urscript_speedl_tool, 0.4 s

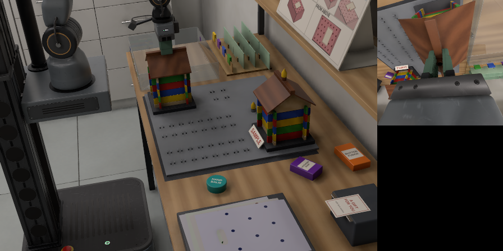R -123 681 1556, 0 100 0, -20 0 98, 14. Base. Camera 890, -4 53 84, 100 7 0

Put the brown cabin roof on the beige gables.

speedl(in_tool([0.000, 0.000, 0.018, 0.00, 0.00, 0.00]), a=5)
rq_move(255)
set_base([0.000, 0.000, 0.000])
